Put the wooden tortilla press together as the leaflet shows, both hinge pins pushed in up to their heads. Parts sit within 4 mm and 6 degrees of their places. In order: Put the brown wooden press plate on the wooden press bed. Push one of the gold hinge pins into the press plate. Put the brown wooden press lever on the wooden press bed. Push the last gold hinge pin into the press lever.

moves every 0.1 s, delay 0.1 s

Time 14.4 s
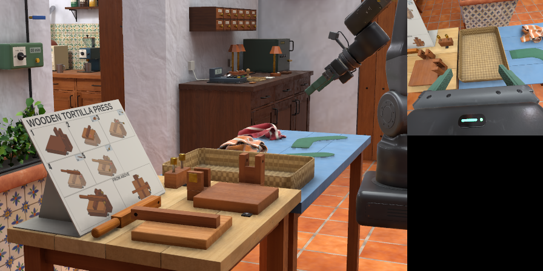C510 R581549723432566531541499591110e630447636

hold
B499496502
B498485509
B496471518
B495457526
B494447531
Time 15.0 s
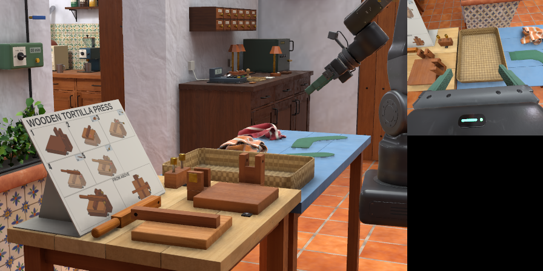C510 R582549730431566528537499593110e635447645

B493442534
B493441536
B494443535
R499500499 B495449530
B495460524
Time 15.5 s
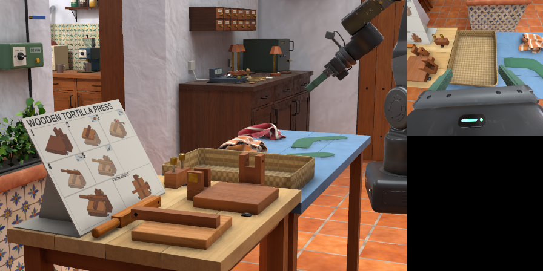C510 R583549750428566519525500597110e646447672

B496473517
B498487508
hold
hold
hold
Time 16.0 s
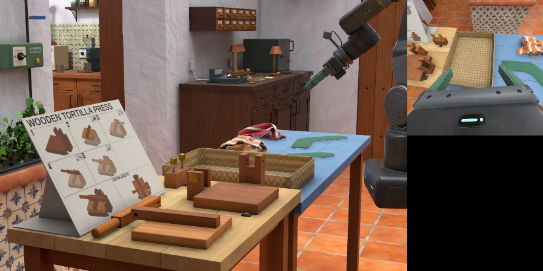C510 R583549754427566516521499598110e648447678

hold
hold
hold
R497501493
R493504486501499499460
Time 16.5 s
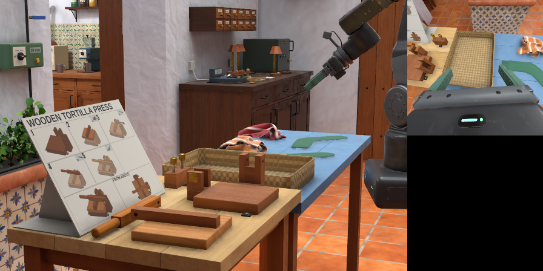C510 R582549754427566516522500598110e648447678

R486507474503495498460
R481509464506491496460
R480510460510485494500
R481511459513479492500
R482512461516474490469
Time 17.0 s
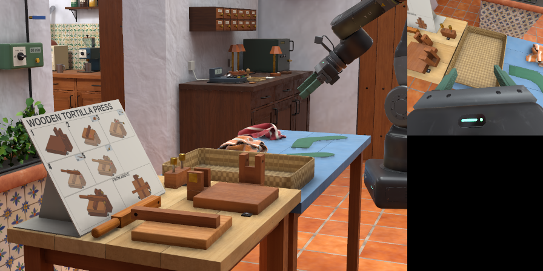C510 R573554736431571511499484599070e654447675

R482511463518471490500
R483510463520469490500
R483510464521467490500
R483510464521466490500
R483511464521465490500
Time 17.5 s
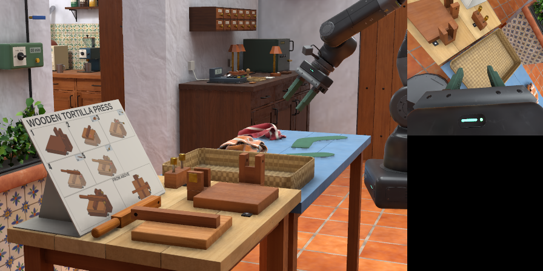C510 R564560716442582502442457569056e655447680

R483510464521464490500
R484510464520464491500
R484510465520463492500
R484510466520463492500
R483510467520463492500
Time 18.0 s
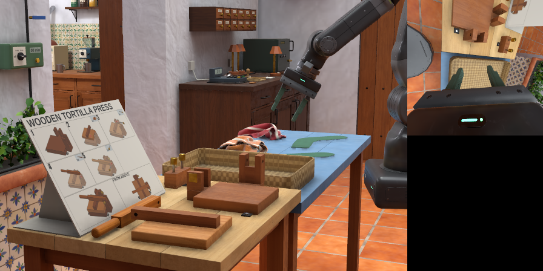C510 R555566697456590502410457497056e643447683

R483510467520463492500
R484509467520463492500
R484509468519463493500
R484509468519462493500
R484509469519462492500
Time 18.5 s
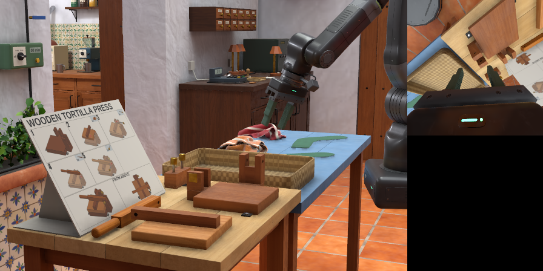C510 R546571680466594510434484427056e627448678

R483508469519463492500
R483508469519463492500
R484509469519463492500
R483509469518463492500
R483508469518462492500
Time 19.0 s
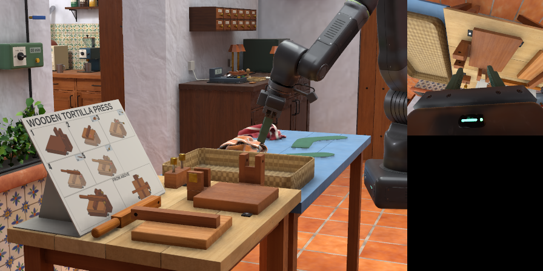C510 R536576663470593522498523403056e613453666

R483507470519462492500
R483507470520463493500
R482508469520463493500
R481508468519463492500
R481507469520463492500
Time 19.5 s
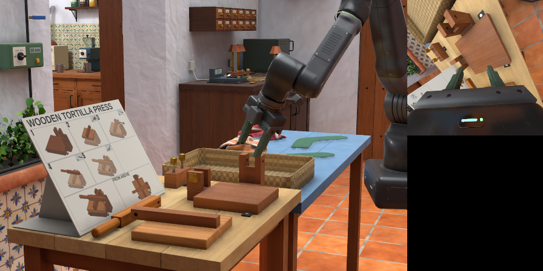C510 R526580645464587533562549439056e602461652

R481507469521463492500
R482507468521463493500
R481507467521464493500
R481507467521464493500
R480508467522464493500
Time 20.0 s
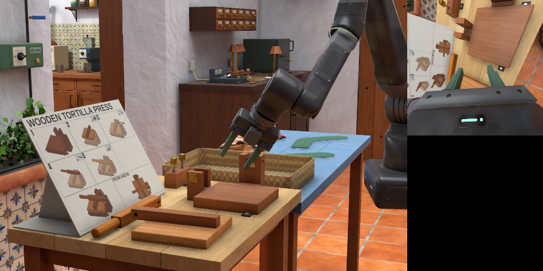C510 R516584627452579538587547514056e595470638

R480507467522464494500
R480508466522464495500
R479508464523464495500
R477511460523466496500
R474515457521468497500
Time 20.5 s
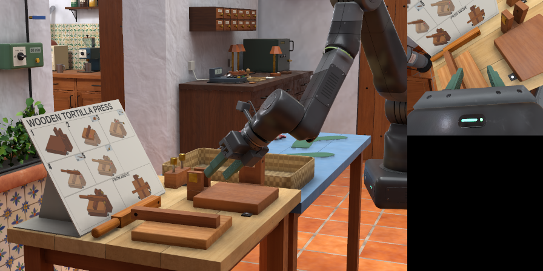C510 R504589608436570533559517579056e589482627

R474517460516475498500
R477518467510484499500
R484515479505492500500
R490512490502497500500
R495507497
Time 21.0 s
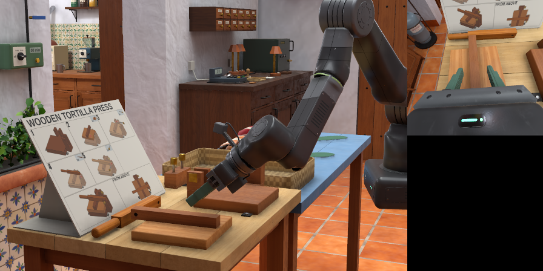C510 R493598592430566527535499594056e582495619

R498504500
hold
R500499501
hold
R501499501
hold
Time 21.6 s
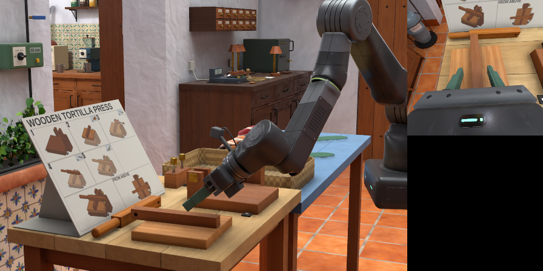C510 R492600592430566527535500594056e582497618

hold
R502498501
R502498502
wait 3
R497505502500499500500
R493511504
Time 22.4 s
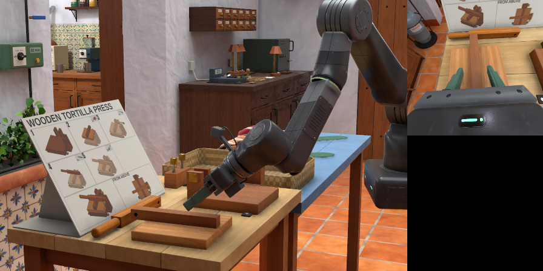C510 R492600592430566527535500594056e581497619

R489517507
R488518507499499501500
R492514506
R496506503
hold
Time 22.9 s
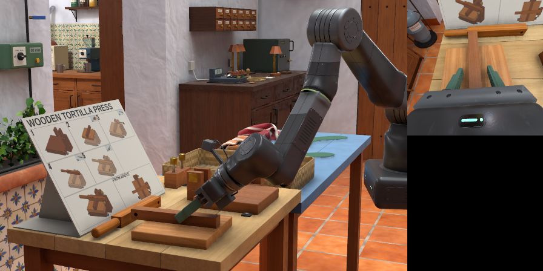C510 R487608595429566526534500594056e576503619

R500500501
R501499501500500500460
R501499501500500500460
R501498501500500500460
R501499501500500500460
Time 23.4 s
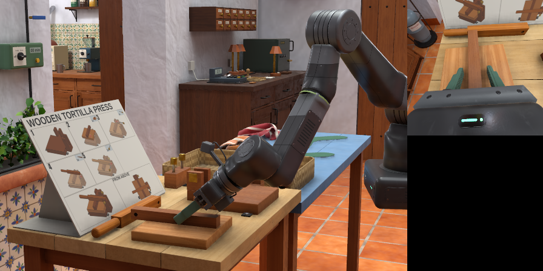C510 R486608595429566525534500594034e576503619

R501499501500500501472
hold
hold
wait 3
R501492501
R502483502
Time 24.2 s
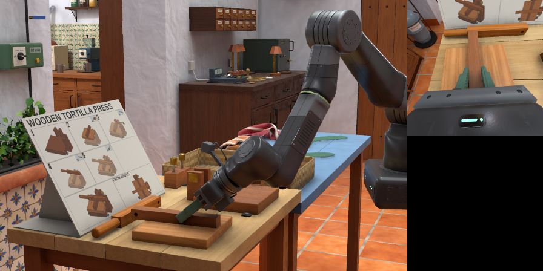C510 R486608595429565526534500594028e576503619

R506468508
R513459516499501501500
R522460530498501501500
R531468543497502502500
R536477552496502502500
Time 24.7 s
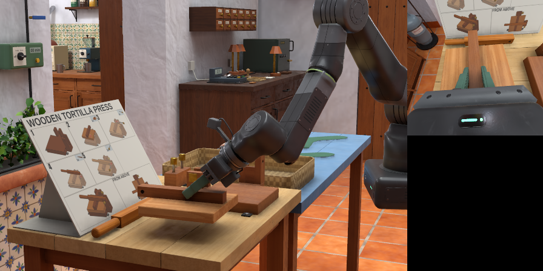C510 R493593605429566525535502594028e584484630

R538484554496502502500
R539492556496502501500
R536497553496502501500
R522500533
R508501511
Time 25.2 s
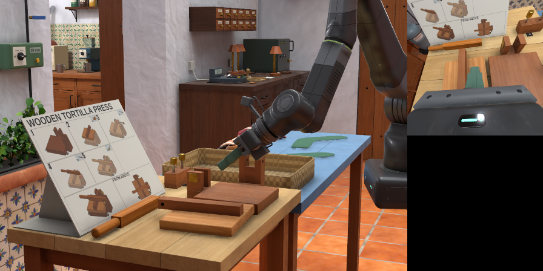C510 R512586632427565522537511592000e590469647

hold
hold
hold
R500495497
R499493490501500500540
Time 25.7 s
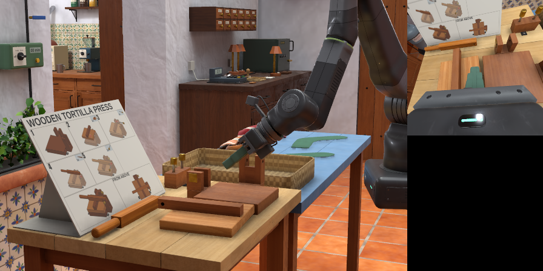C510 R513587632427565522537511592000e590469647

R496498477503499498540
R493506465506499497540
R489516461507499496540
R488523464507499496533
R489522477505499497500
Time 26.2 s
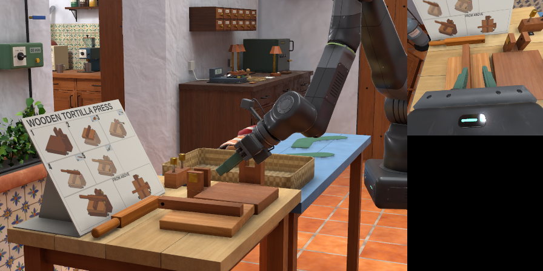C510 R508590617430567527536501593050e588478632

R493517490
R496510499501500500500
R498504501
hold
hold
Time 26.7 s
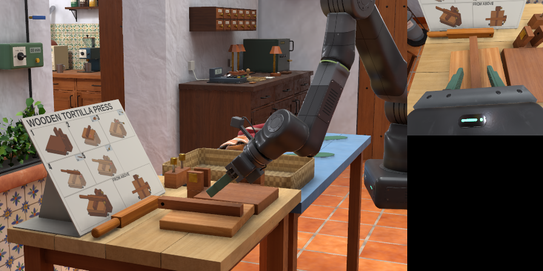C510 R505597612432567529536496593056e585484628

hold
R498506503
R495514504
R492521505
R491523504
R493517503
